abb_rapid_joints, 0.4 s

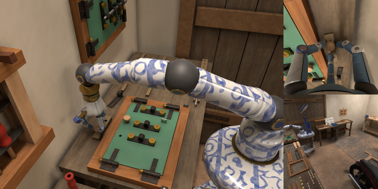R joints -26 57 -39 62 34 71 30, 652 72 853, 0 -1 -100, 76 -65 0, 36, tips 0 -26 147, 23 13 147, -23 13 147. Torso joints 463. Base. Camera 273 645 1557, 24 -73 -64, -95 -30 -1
MoveAbsJ [-26.0,57.5,-39.5,62.1,34.1,71.2,30.1], vmax, fine, tool0;
g_MoveTo 36.0;
Set_thumb [0.0,-25.9,146.8];
Set_index [22.5,13.1,147.1];
Set_middle [-22.5,13.1,147.0];
Set_torso [463.4];
Set_base [0.0,0.0,0.0];

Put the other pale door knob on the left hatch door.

MoveAbsJ [-26.3,57.9,-39.1,62.9,34.3,70.0,30.0], vmax, fine, tool0;
Set_index [22.5,13.3,147.1];
Set_middle [-22.6,13.3,146.9];
Set_base [0.0,-0.1,0.0];
